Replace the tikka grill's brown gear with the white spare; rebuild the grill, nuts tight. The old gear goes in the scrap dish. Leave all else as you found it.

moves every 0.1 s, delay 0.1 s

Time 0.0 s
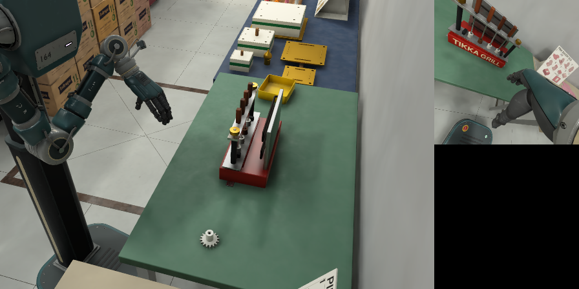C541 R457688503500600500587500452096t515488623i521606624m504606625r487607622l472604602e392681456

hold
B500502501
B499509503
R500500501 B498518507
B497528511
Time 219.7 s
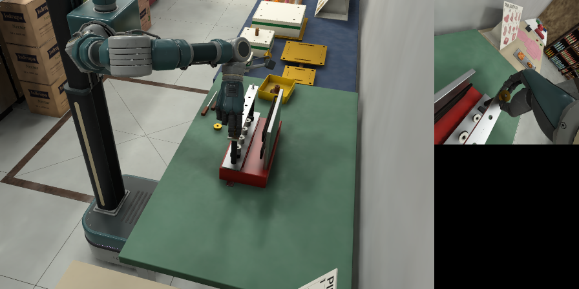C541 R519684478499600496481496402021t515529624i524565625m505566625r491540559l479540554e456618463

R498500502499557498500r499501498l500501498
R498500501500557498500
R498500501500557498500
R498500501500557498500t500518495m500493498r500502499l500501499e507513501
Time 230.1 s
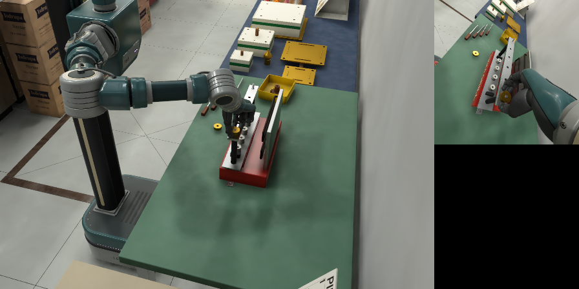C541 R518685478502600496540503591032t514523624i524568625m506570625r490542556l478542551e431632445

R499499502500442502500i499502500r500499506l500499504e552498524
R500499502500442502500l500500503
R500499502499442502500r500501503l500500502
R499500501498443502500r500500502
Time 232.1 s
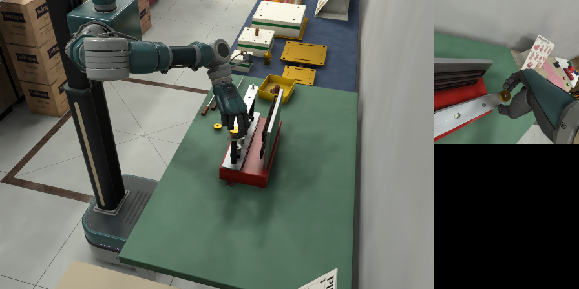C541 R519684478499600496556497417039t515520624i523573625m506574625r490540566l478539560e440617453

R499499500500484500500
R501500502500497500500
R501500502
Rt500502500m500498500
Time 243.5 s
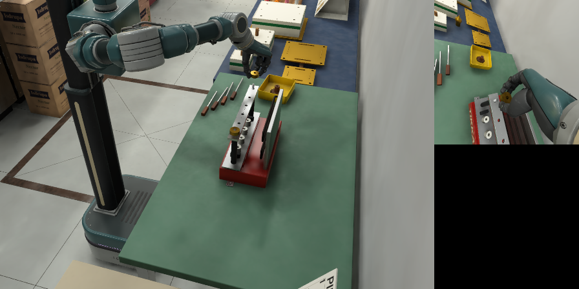C541 R537673540502600499584499555021t514526624i524559625m505564625r490542556l478542551e459615467

hold
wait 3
R498500501
hold
hold
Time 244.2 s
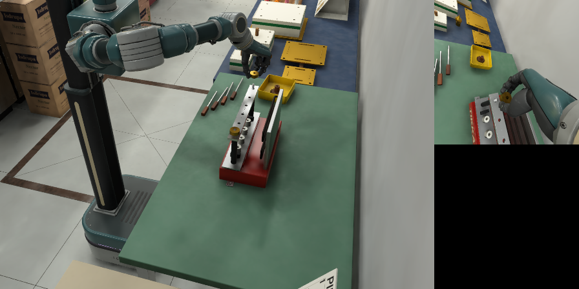C541 R536673539502600499584499555021t514526624i524559625m505564625r490543556l478542551e459615467

hold
R499509503500500499500
R499518505500500498500
R499520504500500498500
R499515503500500498500
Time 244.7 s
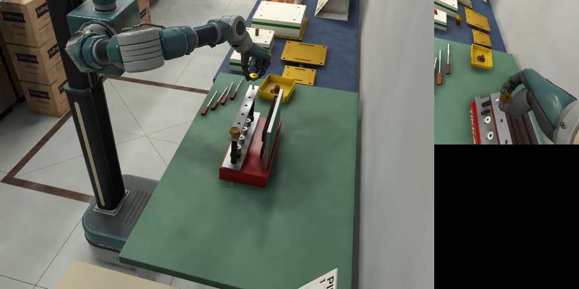C541 R536677540503600499584498555021t514526624i524559625m505564625r490543556l478542551e460616467

R499510502
R499508501
hold
R500501502
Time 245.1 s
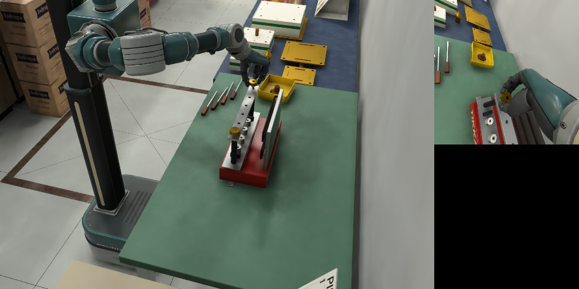C541 R536682540505600499584497555020t514526624i524558625m505564625r490543556l478542551e461618466

hold
hold
R499502502
R499505502
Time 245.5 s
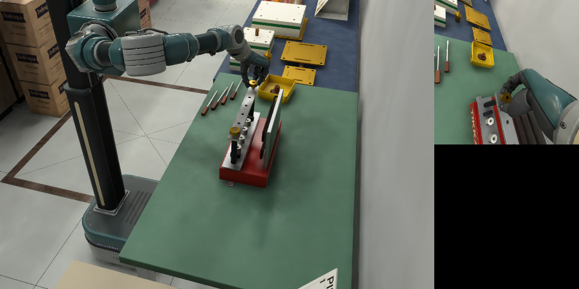C541 R536683540505600499584497555020t514526624i524558625m505564625r490543556l478542551e461619466

R499506501
R500506501e501500501
hold
hold
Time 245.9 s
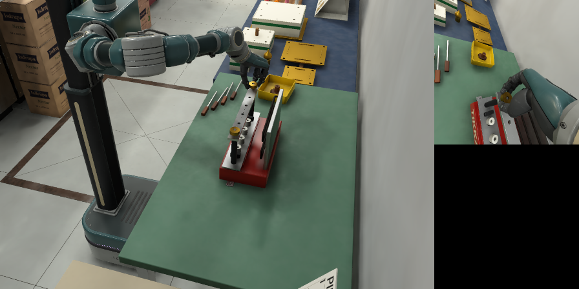C541 R536684540505600499584496555020t515526624i524557625m505563625r490543556l478542551e461619466

R500504501t501514497i499496499m500493498
Rt500505499i500499499m500498499
Rt500499500i500501500m500501500
Rt500499500i500502500m500502500
Rt500499500i500502500m500502500
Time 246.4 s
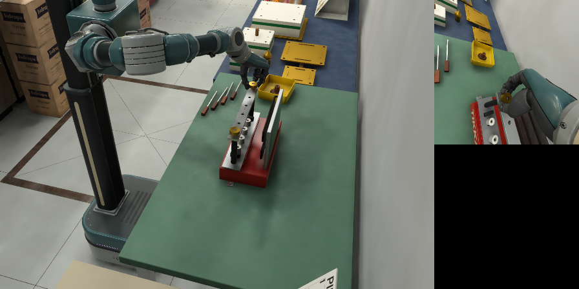C541 R536685541505600499584496555022t515524624i524557625m505564625r490543556l478542551e461619467

Rt500499500i500503500m500503500
Rt500495500i500507500m500506500r500499501l500499501
Rt500491500i500514501m500508501r500497503l500500503
R499499498500500502500m501506501r500498506l500499503
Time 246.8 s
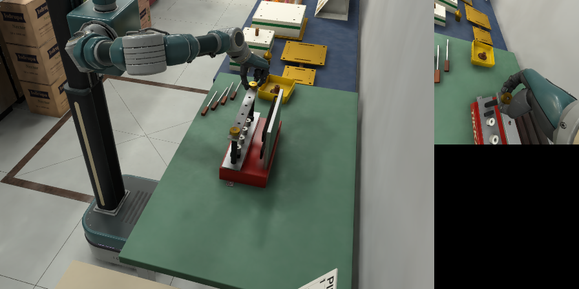C541 R537685541505600499584497555034t515519624i524566625m505570625r490541557l478541552e462619467

R499496497500500503500t500497500i500508500m501504500l501498506
R500496498t500503500r500500503
Rm500501500r500500502l500500503
R499499501r500500502l500500502
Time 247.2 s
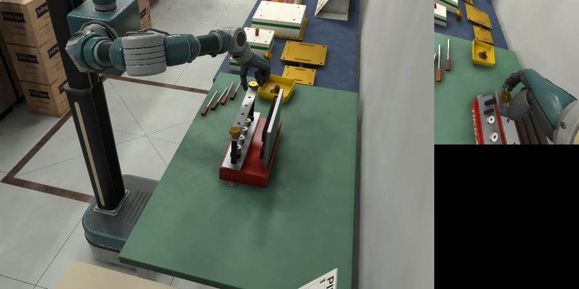C541 R537684539502600499584499554042t515517624i524574625m506574625r490540562l479539558e461619466

Rr500500502
Rr500500502
Rr500500502
R499499501t500505500i500496500m500495500
R499497500
R499497500500501500500t500505500i500496500m500495500
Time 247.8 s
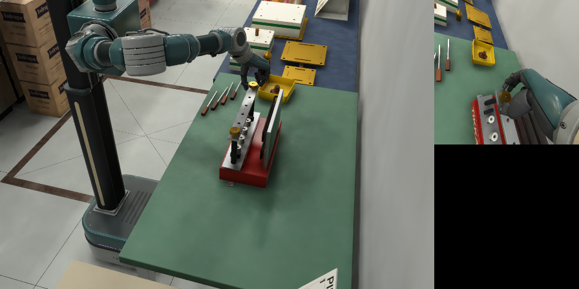C541 R536684539502600499584499555036t515521624i524572625m506572625r490540566l478539559e461619466

R499498501500502500500t500504500i500496500m500495500
R499499501500506500500t500504500i500496500m500495500
R499499502500513500500t500504500i500496500m500495500
R499500502500522500500t499504500i500496500m500499500
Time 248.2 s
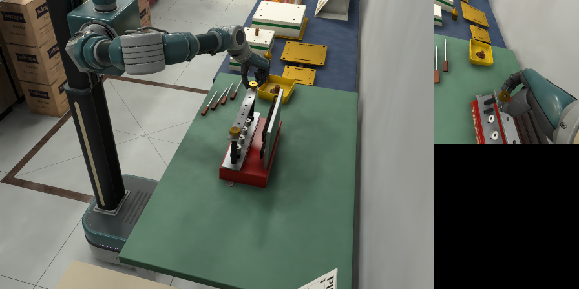C541 R536683539502600499587499549026t515526625i524567625m506567626r490540566l478539559e461618466

R499500502499532500500t500499500i500496501
R499499501500542500500t500504499i499499500m500496499
R499499502500550500500t502512497i499496498m500492497r500501498l501500499e517479535
R500499501500555500500t502518495i498493497m500489496r500500497l501500497
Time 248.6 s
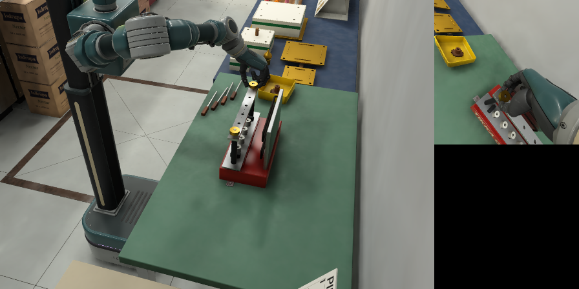C541 R536683539501600499600499501024t515527624i524566626m506567626r490540566l478539559e463611473

R500499501500558500500t502518495i498491497r500500497
R500499501500559499500t501519494m499489495r500500497l501500497e525493550
R500499501500559499500m499489496r500500497
R499499500500559500500m500490496r500500497l500500498
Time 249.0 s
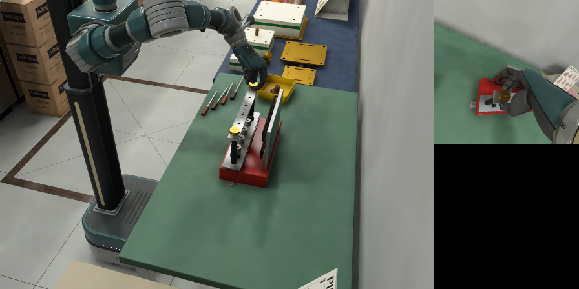C541 R537683539500600499560499420022t515528624i523565625m506565625r490540561l479539555e475606497

R499499500500559500500r500500497l500500498
R499499500500559500500
R499499501500559500500r500501497l500501498e522533523
R499499500500559500500e522544513
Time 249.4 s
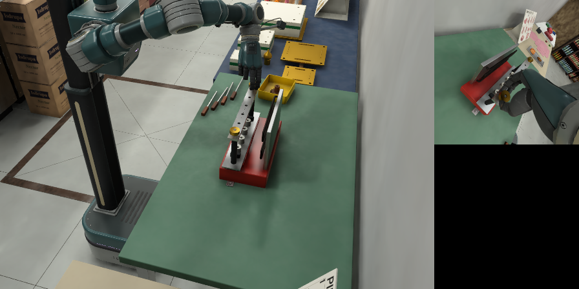C541 R537683539500600500490500401022t515528624i523565625m506566625r490540559l479539553e482610508

R498500499500559500500e515531515
R498500499499559500500m499489496r500501499l500501499e507512521
R498499500499559500500e503505517
R498499500500558499500
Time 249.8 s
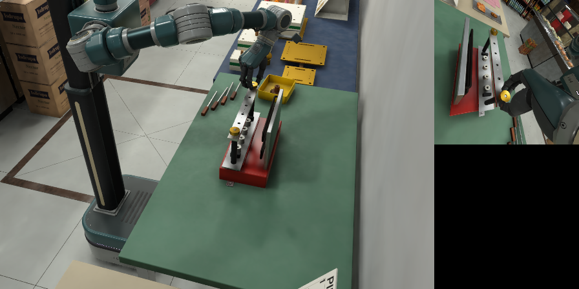C541 R537684539500600500418500443022t515528624i523565625m506565625r490541557l478541552e487622515

R498500500501558499500i499492498r499501499l500501499e503520480
R497500500501559499500
R497500500500559499500
R497500500500559499500
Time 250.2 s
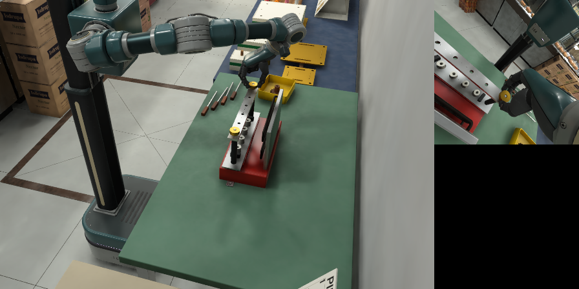C541 R537684539502600501403501523022t515528624i524565625m506565625r490542556l478542551e488626508

R498500500500559500500
R498499501501559500500
R498499502501559499500
R498499502500560498500
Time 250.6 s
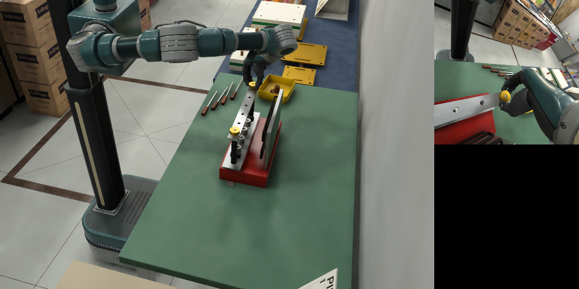C541 R536684539501600500453501588022t514528624i524564625m505565625r490542556l478542551e480623489

R498499502500560499500
R499499503500559499500e466459487
R499499503500559498500
R499499503500550498500
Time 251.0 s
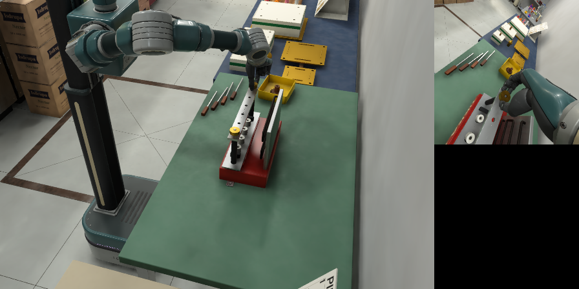C541 R536684539501600499536500593022t514528624i524564625m505565625r490542556l478542551e466610476

R499499502500528498500
hold
R499499501499501499500
hold
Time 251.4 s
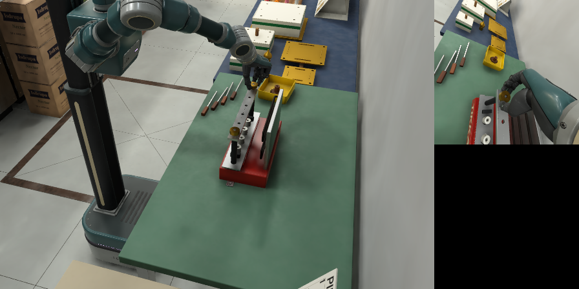C541 R536684539502600500567499574022t514528624i524564625m505565625r490542556l478542551e460596484

hold
hold
R499500501500499500500t502517495i499495498m500491496r500501500
R500500502500497500500t501507499i500498500m500496499
R500501502500489500500t500499500i500501500m500501500r500499500
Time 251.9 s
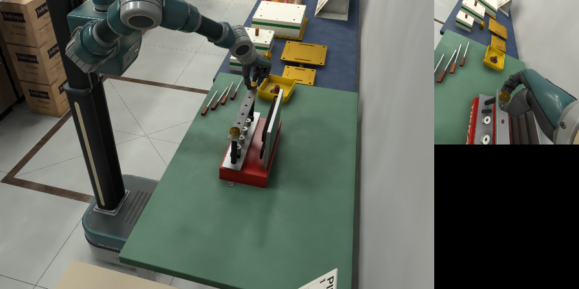C541 R536684539502600499566499575022t514528624i524564625m505565625r490542556l478542551e460595484

R500501502500479500500t500499500i500501500r500499500
R500502501500464500500t500499500i500502500m500502500
R500501500499450500500t499499500i500503500m500503500
R500501499500443500500t499497499i500505500m500505500l500500501
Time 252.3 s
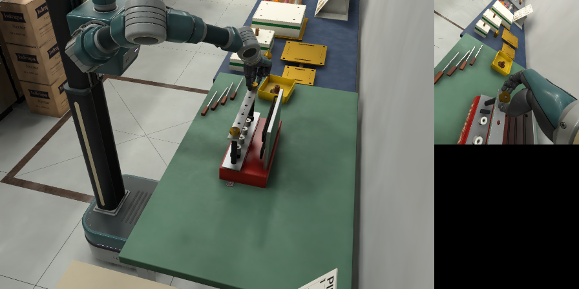C541 R536684539502600499541500591026t514524625i524565625m505566626r490542556l478542551e463606477

R500501501500442501500t500495499i500506500m500506500r500499504l500499501e534537522
R499501501500442501500t501496500i500505500m501504500l501498505
R498500502499442500500r500499507l501497505
R498501501499442500500l501499505
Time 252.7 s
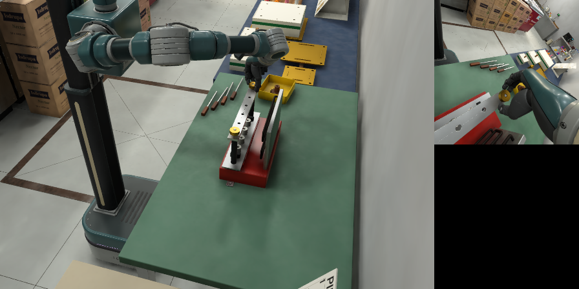C541 R537684539502600500462500592037t514520624i524572625m506573626r490541559l478541553e477622484

R499500501499442501500r500500504l500499504
R499499502499441501500r500500502l500500503
R499499503499441500500r500500502e514501550
R499499503499442500500e507487547
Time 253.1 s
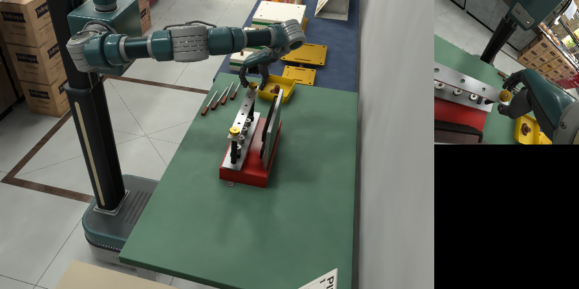C541 R537685539502600502406501534038t515520624i524573625m506573626r490540564l478539559e487629503

R499498502498442500500r500500501
R499499501498442500500
R499500500499442500500e498495499
R499500501499442500500e498503484
